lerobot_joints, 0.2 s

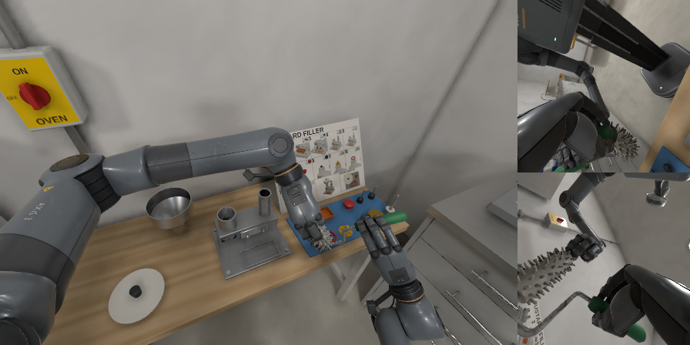R joints -14 8 -7 96 -28 61 7, 511 -169 227, 93 35 15, -30 42 86, 19, tips 17 25 124, 25 60 125, 6 60 125, -14 61 121. L joints 68 48 -60 107 116 -71 -104, 480 -35 229, 26 -43 -87, 92 37 10, 20, tips 17 -28 123, 25 -65 124, 6 -65 124, -14 -43 56. Torso joints 705. Base. Camera 135 18 670, 75 16 -64, 21 -98 0
{"right_j1.pos": -13.9, "right_j2.pos": 8.3, "right_j3.pos": -6.7, "right_j4.pos": 95.8, "right_j5.pos": -28.1, "right_j6.pos": 60.6, "right_j7.pos": 7.4, "right_grip.pos": 20, "right_thumb_x.pos": 17.1, "right_thumb_y.pos": 24.8, "right_thumb_z.pos": 123.5, "right_index_x.pos": 24.7, "right_index_y.pos": 60.3, "right_index_z.pos": 124.7, "right_middle_x.pos": 5.6, "right_middle_y.pos": 60.1, "right_middle_z.pos": 124.7, "right_ring_x.pos": -13.8, "right_ring_y.pos": 61.1, "right_ring_z.pos": 120.9, "left_j1.pos": 67.7, "left_j2.pos": 48.4, "left_j3.pos": -59.8, "left_j4.pos": 107.4, "left_j5.pos": 115.8, "left_j6.pos": -70.8, "left_j7.pos": -103.6, "left_grip.pos": 21, "left_thumb_x.pos": 16.7, "left_thumb_y.pos": -28.2, "left_thumb_z.pos": 122.8, "left_index_x.pos": 25.2, "left_index_y.pos": -65.0, "left_index_z.pos": 124.4, "left_middle_x.pos": 5.6, "left_middle_y.pos": -65.0, "left_middle_z.pos": 123.8, "left_ring_x.pos": -13.6, "left_ring_y.pos": -43.1, "left_ring_z.pos": 55.9, "t1.pos": 705.2, "forward.pos": 0.0, "left.pos": 0.0, "turn_left.pos": 0.0}

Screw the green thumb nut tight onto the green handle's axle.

{"right_j1.pos": -14.0, "right_j2.pos": 8.2, "right_j3.pos": -6.7, "right_j4.pos": 95.9, "right_j5.pos": -28.0, "right_j6.pos": 60.4, "right_j7.pos": 7.5, "right_grip.pos": 5, "right_thumb_x.pos": 21.8, "right_thumb_y.pos": 58.7, "right_thumb_z.pos": 111.0, "right_index_x.pos": 23.7, "right_index_y.pos": 43.4, "right_index_z.pos": 118.4, "right_middle_x.pos": 5.6, "right_middle_y.pos": 49.8, "right_middle_z.pos": 119.9, "right_ring_x.pos": -14.8, "right_ring_y.pos": 57.2, "right_ring_z.pos": 120.0, "left_j1.pos": 71.1, "left_j2.pos": 45.2, "left_j3.pos": -61.3, "left_j4.pos": 105.5, "left_j5.pos": 113.2, "left_j6.pos": -78.8, "left_j7.pos": -112.2, "left_grip.pos": 7, "left_thumb_x.pos": 17.8, "left_thumb_y.pos": -35.2, "left_thumb_z.pos": 120.8, "left_index_x.pos": 24.7, "left_index_y.pos": -61.5, "left_index_z.pos": 123.4, "left_middle_x.pos": 5.6, "left_middle_y.pos": -61.5, "left_middle_z.pos": 123.3, "left_ring_x.pos": -13.5, "left_ring_y.pos": -43.2, "left_ring_z.pos": 55.8, "t1.pos": 705.2, "forward.pos": 0.0, "left.pos": 0.0, "turn_left.pos": 0.0}
